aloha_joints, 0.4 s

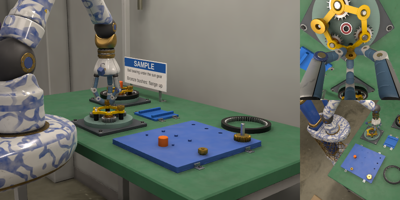R joints -22 31 5 106 -4 43 -75, 473 194 899, 1 0 -100, -23 97 0, 20, tips 0 -16 147, 17 10 146, -15 9 146. Torso joints 529. Base. Camera -350 -1003 1223, 63 74 -22, 76 -65 0
[-0.377, 0.539, 0.083, 1.842, -0.070, 0.752, -1.303, 0.14, 0.000, -0.016, 0.147, 0.017, 0.010, 0.146, -0.015, 0.009, 0.146, 0.529, 0.000, 0.000, 0.000]

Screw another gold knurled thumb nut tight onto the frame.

[-0.564, 0.545, -0.153, 1.840, 0.111, 0.757, -0.526, 0.04, 0.001, -0.001, 0.139, -0.003, 0.000, 0.135, 0.003, 0.000, 0.136, 0.529, 0.000, 0.000, 0.000]
